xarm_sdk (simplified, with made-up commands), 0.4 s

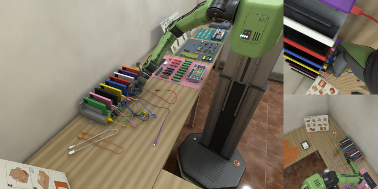R 378 -507 92, 100 -3 -2, -2 -4 -100, 0, tips 19 36 106, 18 58 108, 6 45 62, -10 44 55. Base. Camera 978 149 789, -58 -52 -63, -66 75 -2
arm.set_servo_cartesian([378.5, -507.4, 91.9, -91.3, -2.5, -91.7])
arm.set_gripper_position(4)
arm.move_thumb(19.5, 36.3, 105.9)
arm.move_index(18.3, 58.2, 107.8)
arm.move_middle(6.4, 45.4, 62.3)
arm.move_ring(-10.2, 43.6, 55.5)
base.move(0.0, 0.0, 0.0)

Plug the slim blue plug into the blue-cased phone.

arm.set_servo_cartesian([380.7, -509.5, 91.0, -93.7, -4.1, -95.1])
arm.set_gripper_position(0)
arm.move_thumb(20.5, 41.8, 103.9)
arm.move_index(19.3, 52.2, 104.8)
arm.move_middle(6.4, 45.4, 62.2)
arm.move_ring(-10.2, 43.6, 55.4)
